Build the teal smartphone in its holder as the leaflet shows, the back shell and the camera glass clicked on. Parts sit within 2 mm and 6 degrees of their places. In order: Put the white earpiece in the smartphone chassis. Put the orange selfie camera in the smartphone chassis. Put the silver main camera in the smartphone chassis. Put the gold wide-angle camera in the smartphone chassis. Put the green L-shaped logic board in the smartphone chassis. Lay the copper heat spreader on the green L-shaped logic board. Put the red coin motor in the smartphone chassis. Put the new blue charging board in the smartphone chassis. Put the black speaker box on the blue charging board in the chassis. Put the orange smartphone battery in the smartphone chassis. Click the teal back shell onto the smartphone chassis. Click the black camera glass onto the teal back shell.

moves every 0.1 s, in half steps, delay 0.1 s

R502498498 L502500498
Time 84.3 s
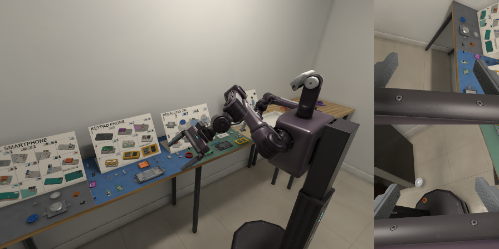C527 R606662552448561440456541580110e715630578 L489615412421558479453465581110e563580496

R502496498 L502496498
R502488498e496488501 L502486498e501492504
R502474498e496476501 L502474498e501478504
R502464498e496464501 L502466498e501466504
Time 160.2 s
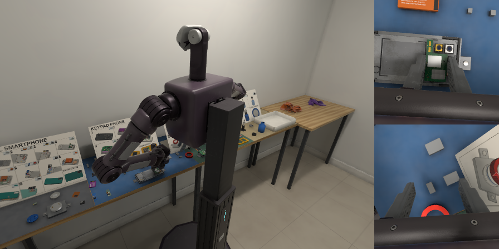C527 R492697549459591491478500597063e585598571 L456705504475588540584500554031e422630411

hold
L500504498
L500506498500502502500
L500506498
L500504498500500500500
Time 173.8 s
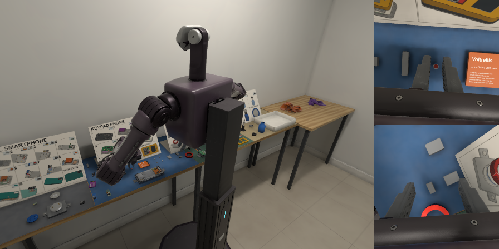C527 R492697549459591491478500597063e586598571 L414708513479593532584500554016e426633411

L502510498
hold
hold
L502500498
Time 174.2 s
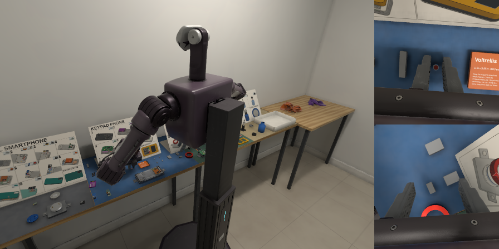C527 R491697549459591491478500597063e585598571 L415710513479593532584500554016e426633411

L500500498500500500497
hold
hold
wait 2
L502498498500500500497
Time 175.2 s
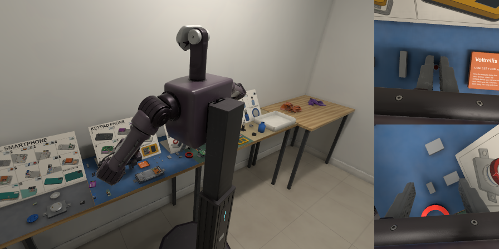C527 R492697549459591491478500597063e586598571 L414710513479593531584500554008e426633411

L500492498
L500478498
L505464495e508502497
L514454487
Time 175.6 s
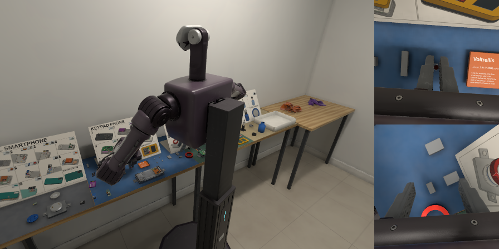C527 R491697550459591491478500597063e585598571 L415705512479593531584500554008e426633411

L531458468
L551474446
L563490433
L563498433
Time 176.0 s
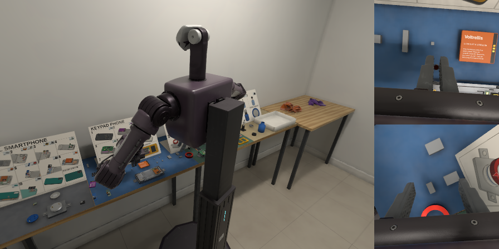C527 R492697549459591491478500597063e585598571 L425699502479593531584500554008e427630401

L558502440
L551506448
L539512460
L527520473
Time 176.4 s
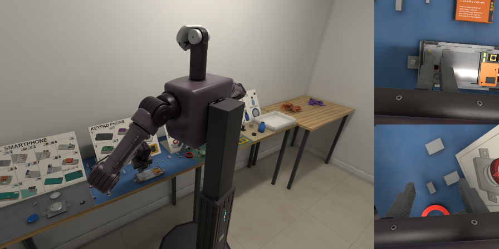C527 R492697549459591491478500597063e585598571 L436701491479593531584500554008e426623392

L515522483
L506520491
L501514496
hold
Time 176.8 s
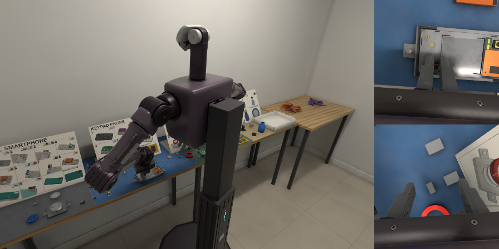C527 R491697549459591491478500597063e585598571 L438705489480593531584500554008e426622391

hold
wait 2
L502504498500498500500
L502508500
L502508500
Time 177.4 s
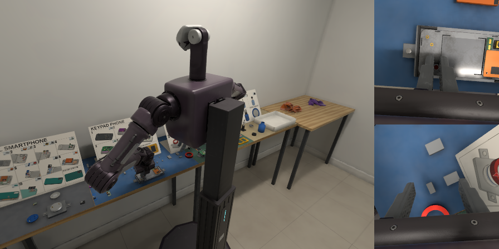C527 R491697549459591491478500597063e585598571 L438706489479593531583500555008e426623391

L500506498
L502504498
L502504498
hold
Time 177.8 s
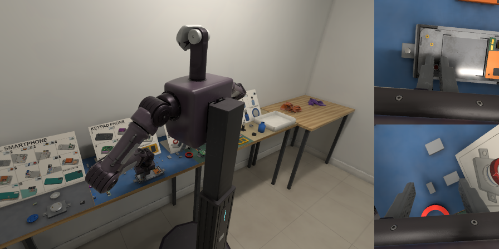C527 R491697549459591491478500597063e585598571 L438707489479593531583500555008e426623391

hold
L502502498500500500505
hold
hold
hold
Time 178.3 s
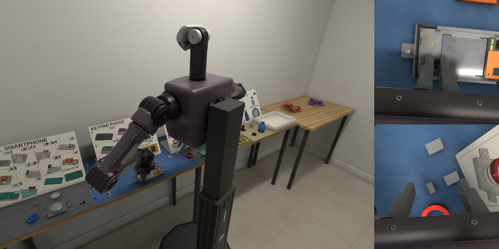C527 R491697549459591491478500597063e585598571 L438707489479593531583500555013e426623391

L502492500
L502474500
L488464492500500500511
L466464480
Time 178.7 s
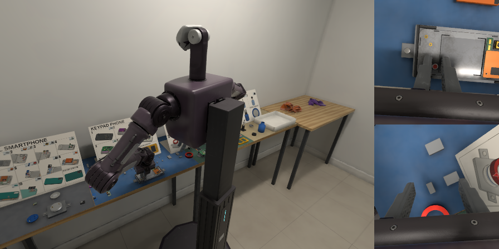C527 R491697549459591491478500597063e585598571 L438704489479593531583500555020e426621390

L439474467
L416488452502502500500
L400498445
L391500441500502500500
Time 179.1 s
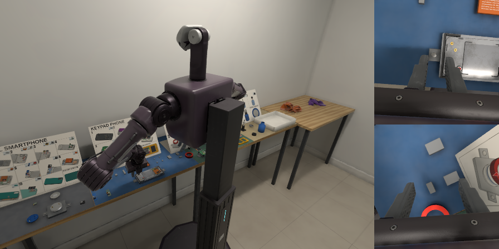C527 R491697549459591491478500597063e585598571 L423699481480593532584500554024e421609383

L392498443500502500500
L392498443502502502500
L396498444
L405500448500502500500
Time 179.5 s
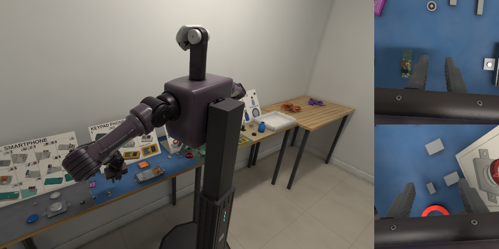C527 R491697549459591491478500597063e585598571 L398700468480592533585500553024e418595379

L417500456
L428502460
L446512469500500502500
L466526480
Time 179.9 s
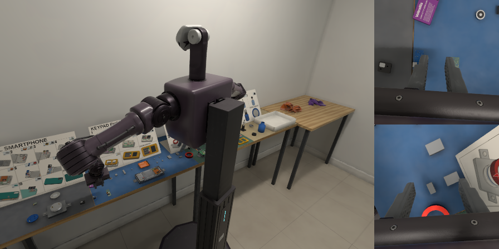C527 R491697549459591491478500597063e585598571 L380700459480592533585499553024e417592379

L486530488
L495526497
L502518500
hold
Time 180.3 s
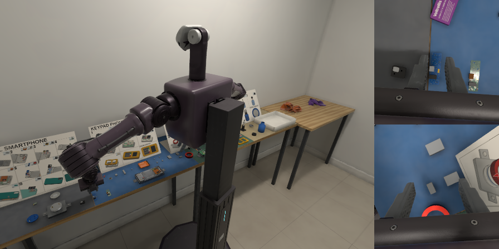C527 R491697549459591491478500597063e585598571 L377707457480592533585500553024e417597380

hold
hold
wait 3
L502496502
hold
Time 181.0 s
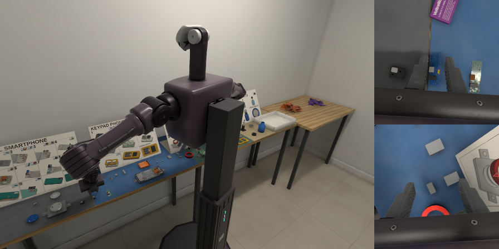C527 R491697549459591491478500597063e585598571 L377707457480592533585500553024e417597380

hold
hold
L502510500500502500500
L502520500
L500520500
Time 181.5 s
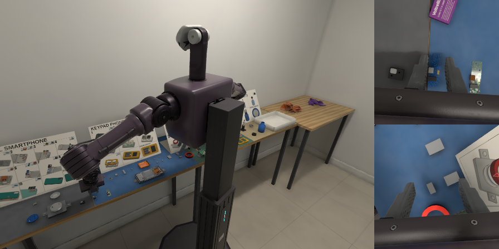C527 R491697549459591491478500597063e585598571 L377709457480592533586500552024e418599380

L502516500
L502510498
L504506499500500500497
L502502500
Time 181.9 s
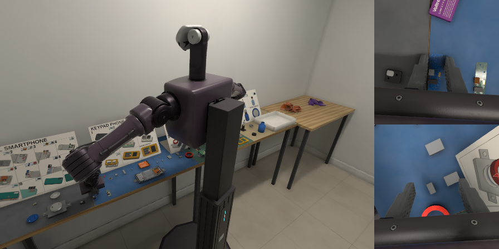C527 R491697549459591491478500597063e585598571 L377712458480592533586500552024e418601381

hold
hold
hold
L502500500500500500497
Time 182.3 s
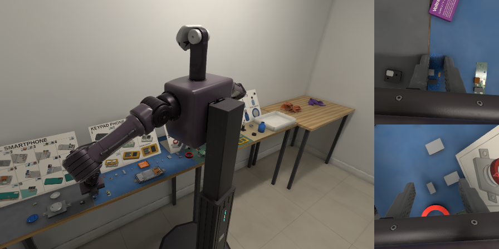C527 R491697549459591491478500597063e585598571 L377712457480592533585500552021e418601381

hold
L502500500500500500497
hold
L502500500500500500497
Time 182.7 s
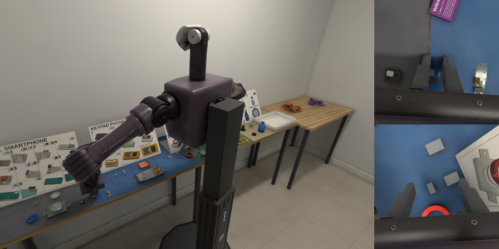C527 R491697549459591491478500597063e585598571 L377712458480592533585500552016e418601381

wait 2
L502498498
L502484498
L502466502
L509446504
L521438512
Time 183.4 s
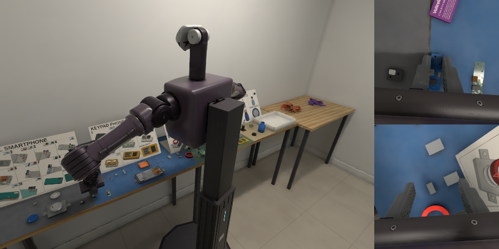C527 R491697549459591491478500597063e585598571 L377707458480592533585500552016e417596380

L553456533500498500500
L583480554
L599494563
L604498566500498500500
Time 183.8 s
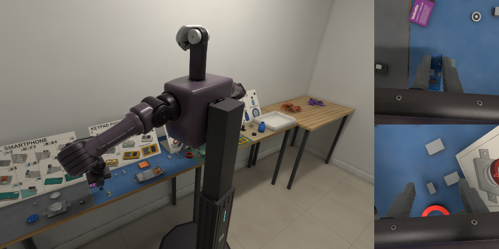C527 R491697549459591491478500597063e585598571 L390699466480592533585500553016e417596380

L606500566
L601500565e521574525
L594500560500498500500e523574526
L587500553
